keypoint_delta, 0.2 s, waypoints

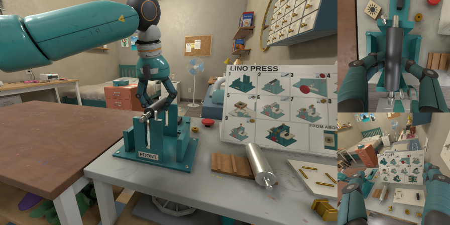R 395 -138 156, 1 29 96, 98 16 -6, 126, tips 0 -75 146, 12 74 147, -12 74 147. L -31 121 419, 9 96 27, 96 -1 -29, 29, tips 0 22 144, 12 -24 146, -12 -24 146. Base. Head 17 19. Camera 269, 0 32 95, 100 0 0

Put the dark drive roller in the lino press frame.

R500500499 L500513500486500502514500494t500468483i500528488m500526490
